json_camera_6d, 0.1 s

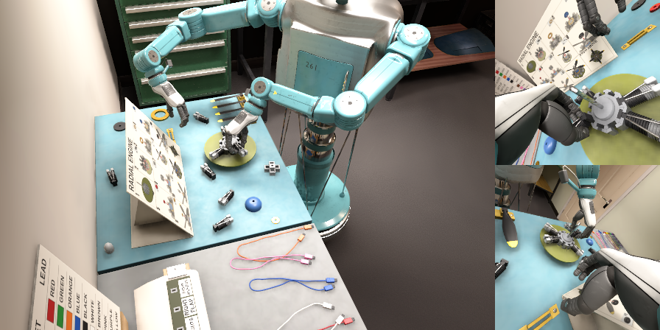R -249 -166 1331, -2 69 72, 72 51 -47, 51, tips 15 14 125, 21 80 125, 4 80 125. L -36 -62 1291, 2 77 64, 79 -40 45, 18, tips 13 -28 124, 19 -60 126, 4 -61 124. Base. Camera 962, 2 -69 -72
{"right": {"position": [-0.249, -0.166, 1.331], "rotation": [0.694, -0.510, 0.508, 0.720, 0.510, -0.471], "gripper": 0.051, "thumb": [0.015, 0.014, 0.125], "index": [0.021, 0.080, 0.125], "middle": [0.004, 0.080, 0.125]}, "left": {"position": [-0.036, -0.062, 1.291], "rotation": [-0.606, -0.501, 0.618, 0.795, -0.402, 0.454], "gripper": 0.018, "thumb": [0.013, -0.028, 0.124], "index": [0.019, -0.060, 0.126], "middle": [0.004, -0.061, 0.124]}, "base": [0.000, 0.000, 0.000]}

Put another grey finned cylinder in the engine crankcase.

{"right": {"position": [-0.249, -0.166, 1.331], "rotation": [0.694, -0.510, 0.508, 0.720, 0.510, -0.471], "gripper": 0.051, "thumb": [0.015, 0.014, 0.125], "index": [0.021, 0.080, 0.125], "middle": [0.004, 0.081, 0.125]}, "left": {"position": [-0.035, -0.062, 1.291], "rotation": [-0.606, -0.495, 0.623, 0.795, -0.399, 0.457], "gripper": 0.003, "thumb": [0.017, -0.054, 0.115], "index": [0.020, -0.041, 0.118], "middle": [0.004, -0.053, 0.121]}, "base": [0.000, 0.000, 0.000]}
